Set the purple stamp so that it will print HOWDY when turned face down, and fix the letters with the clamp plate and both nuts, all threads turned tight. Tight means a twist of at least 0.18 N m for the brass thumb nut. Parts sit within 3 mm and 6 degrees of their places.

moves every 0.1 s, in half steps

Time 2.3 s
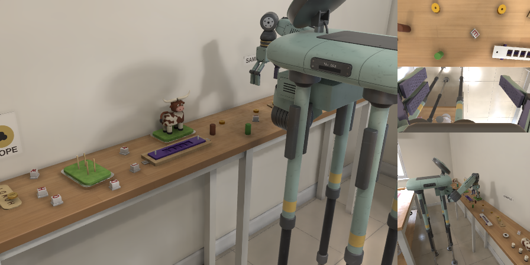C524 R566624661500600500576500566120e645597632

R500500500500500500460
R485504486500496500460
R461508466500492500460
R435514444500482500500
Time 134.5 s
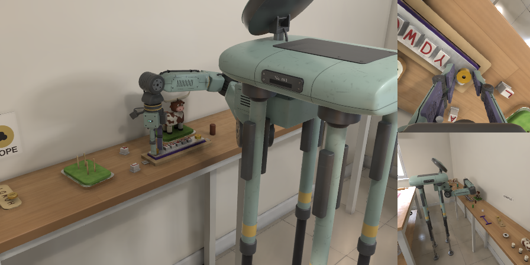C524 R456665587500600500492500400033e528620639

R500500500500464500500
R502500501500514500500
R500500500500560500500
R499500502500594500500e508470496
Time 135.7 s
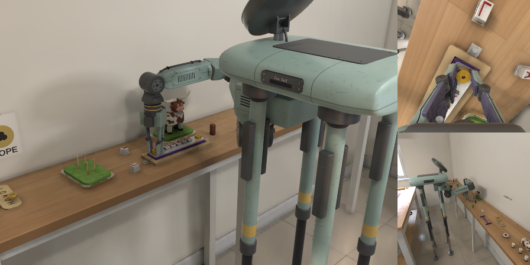C524 R456665587500600500410500543025e533604635

R500500500500618500500e499504502
R500500500500618500500
R500500500500620500500e498508503
R500500500498618499500
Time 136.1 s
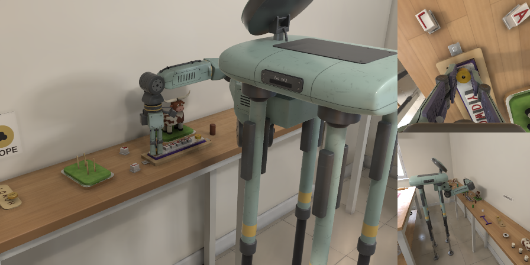C524 R456665587500600500476500597025e533604635

R500500500500620500500e499506502
R500500500500618500500
R500500500500618500500e499506502
R500500500500620500500e497504500
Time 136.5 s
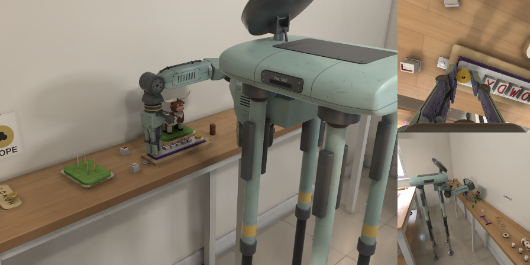C524 R456665587500600500559500581025e533604635

R500500500500620500500e498508503
R500500500500620500500
R500500500498622499500e501494498
R500500500500618500500e500502500
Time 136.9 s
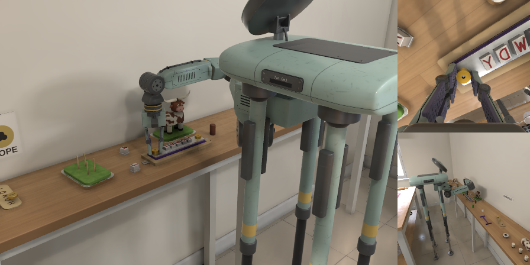C524 R456665587500600500600500505025e533603635

R500500500500602500500
R500500500500584500500
R500500500500550500500
hold
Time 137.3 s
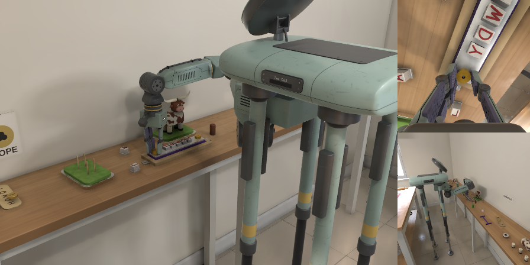C524 R456665587500600500590500456025e533601634

hold
hold
R499500502500486500510
R499500502500468500508
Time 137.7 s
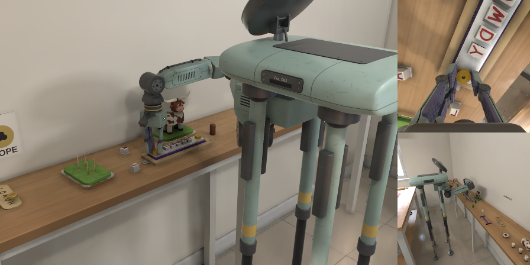C524 R456665587500600500593500463027e533601635

R500500500500438500500
R500500500500408500500e493532510
R500500500500390500500
R500500500500384500500
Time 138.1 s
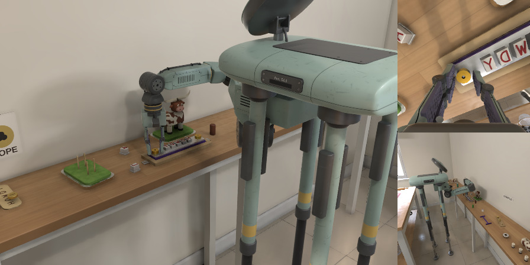C524 R456665587500600500595500531033e532608637

R500500500500384500500e488540509
R498500499500382500500
R500500500500382500500e486536505
R500502500500378500500
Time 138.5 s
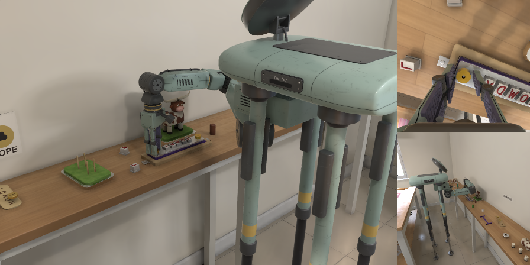C524 R456665587500600500537500593033e529618638

R500500500502382501500e497506500
R500500500502382501500e501492498
R500500500500382500500e502500501
R500500500500382500500e503494500
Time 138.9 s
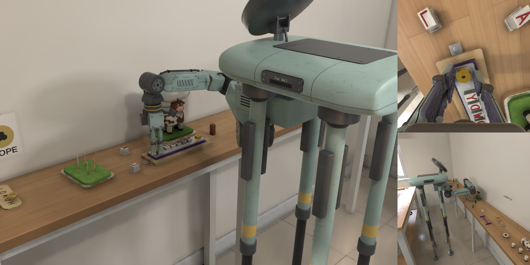C524 R456665587500600500452500587033e529619639

R500500500500380500500e502500501
R501500498500382500500e500498500
R500500500500380500500e500498500
R500500500500380500500e497506500
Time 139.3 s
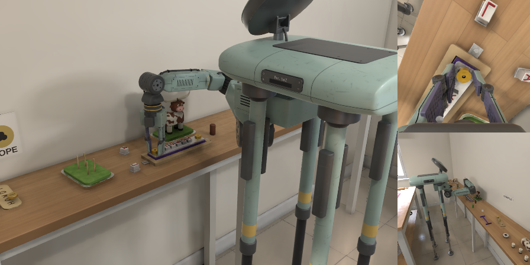C524 R456665587500600500402500518033e529618639

R500500500500382500500e503494500
R500500500500380500500e500500500
R500500500500380500500e502500501
R498500499499380502500e503496500
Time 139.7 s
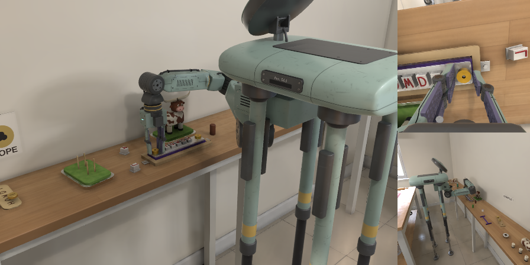C524 R456665587500600500423500436033e529619639

R500500500500380500500
R500500500500382500500e500498500
R500502500500396500500e503492500
R502500501500418500489
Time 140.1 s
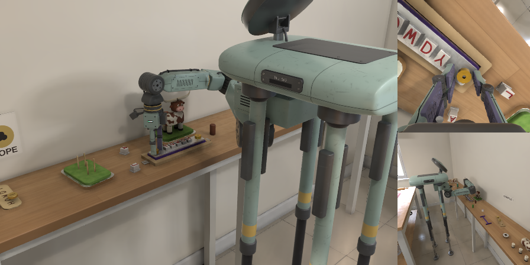C524 R456665587500600500493500400033e529618639

R500500500500466500500e499508502
R499500502500514500500
R500500500500560500500e510474497
R500500500500592500500
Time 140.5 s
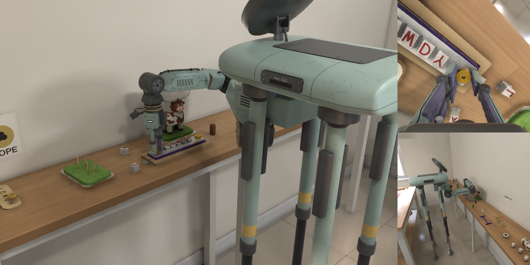C524 R456665587500600500474500403025e529617638

R500500500500608500500e510462493
R500500500500618500495
R500500500500618500500e510456490
R500500500501620498500
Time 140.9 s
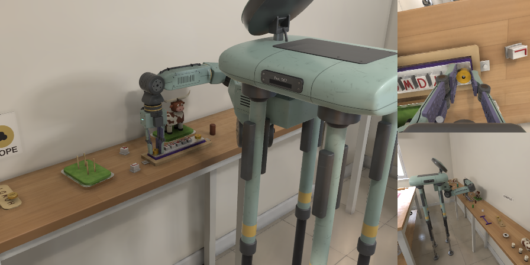C524 R456665587500600500409500458025e532609637

R500500500501620498500e508452486
R502500501500618500500e505482494
R502500501500622500500
R499500502500618500500e497504500
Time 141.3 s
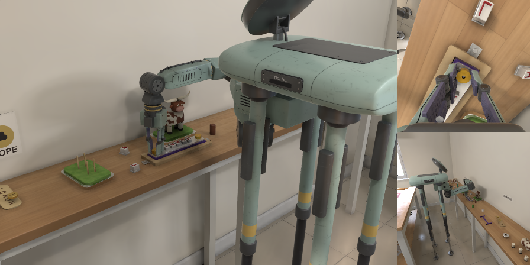C524 R456665587499600500410500543025e533603635

R499500502501618498500
R500500500498620499500e497504500
R500500500500620500500e500500500
R500500500500620500500e498510503
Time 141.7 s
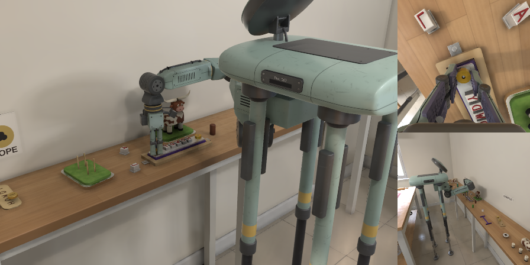C524 R456665587500600500475500597025e533603635

R500500500498618499500
R500500500500622500500e499506502
R500500500500618500500
R500500500500620500500e496508502
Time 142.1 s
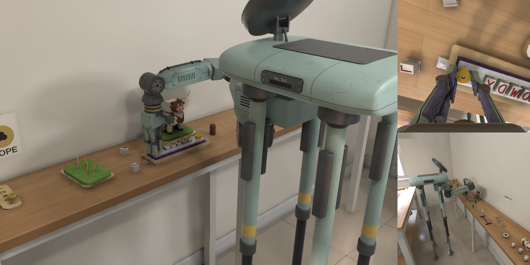C524 R456666587500600500560500580025e533604635

R500498500500618500500
R500500500500618500500e499506502
R500500500500622500500
R500500500500616500500e500498500
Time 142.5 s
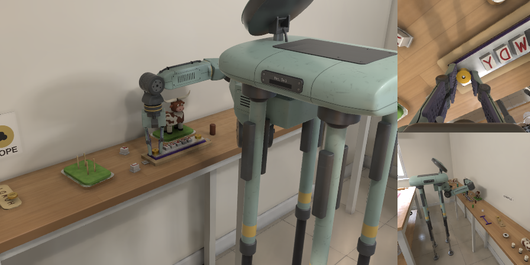C524 R456666587500600500600500505025e533604635

R500500500500604500500e499504502
R500498500500584500500
R500498500500550500500
R500498500500518500500
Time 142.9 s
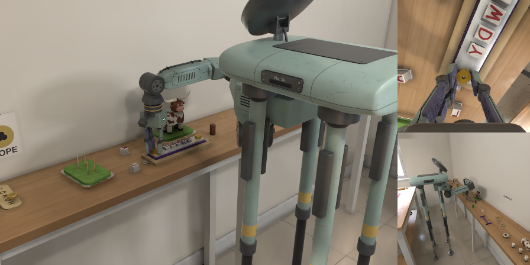C524 R456666587500600500590500456025e533603635

hold
hold
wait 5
R500498500500486500510
R500498500500468500508
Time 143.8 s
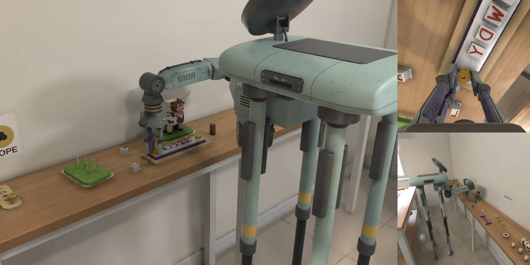C524 R456665587500600500592500462026e533603635

R500498500500436500500
R500500500500408500500e493534510
R498500499500390500500
R498500499500384500500
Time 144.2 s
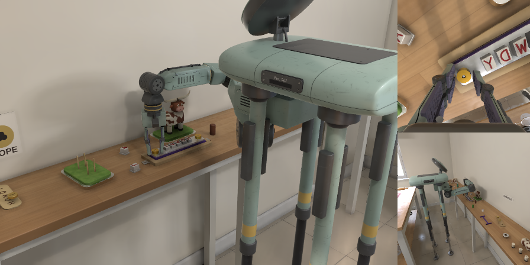C524 R456665587500600500596500529033e531610637

R500500500500382500500e487542508
R500500500500380500500
R500500500500378500500e491534506
R500502500500382500500e497506500
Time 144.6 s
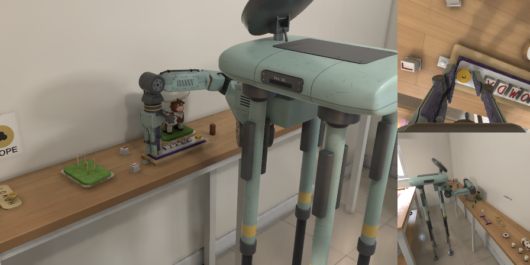C524 R456665587500600499538501593033e529619639

R500502500500382500500e500498500
R500500500500382500500e499506502
R500500500500382500500e503492500
R500500500502380501500e500498500
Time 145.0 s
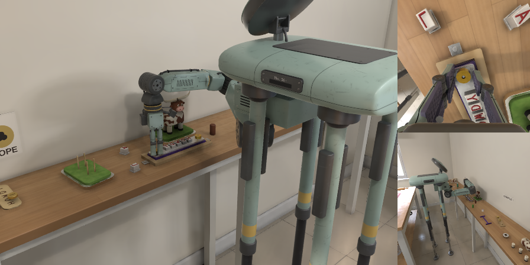C524 R456665587500600500453500588033e529619639

R500498500502378501500e502500501
R500500500500380500500e498498499
R500500500500384500500e497508500
R500500500500382500500e503494500
